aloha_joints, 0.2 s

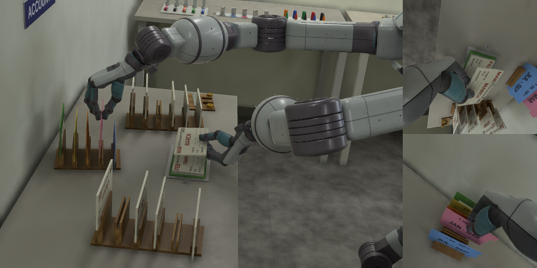R joints 112 20 -81 64 54 -57 41, 1015 -17 154, 11 2 -99, 98 18 11, 0, tips 19 51 152, 27 67 155, 5 66 153. L joints 119 36 -116 121 23 -47 -99, 712 -50 79, 79 -60 -8, 7 -5 100, 0, tips 21 -49 152, 29 -67 154, 5 -67 154. Torso joints 406. Base. Camera 710 1671 907, 1 -91 -42, -100 -5 8
[2.076, 0.627, -2.019, 2.116, 0.396, -0.817, -1.720, 0.00, 0.021, -0.049, 0.152, 0.029, -0.067, 0.154, 0.005, -0.067, 0.154, 1.951, 0.349, -1.415, 1.120, 0.947, -0.990, 0.708, 0.00, 0.019, 0.051, 0.152, 0.027, 0.067, 0.155, 0.005, 0.066, 0.153, 0.406, 0.000, 0.000, 0.000]

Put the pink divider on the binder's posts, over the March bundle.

[2.075, 0.623, -2.018, 2.114, 0.396, -0.815, -1.720, 0.00, 0.026, -0.083, 0.136, 0.029, -0.045, 0.143, 0.007, -0.054, 0.147, 1.990, 0.350, -1.394, 1.123, 0.981, -1.035, 0.685, 0.00, 0.026, 0.086, 0.134, 0.029, 0.047, 0.146, 0.007, 0.051, 0.145, 0.407, 0.000, 0.000, 0.000]
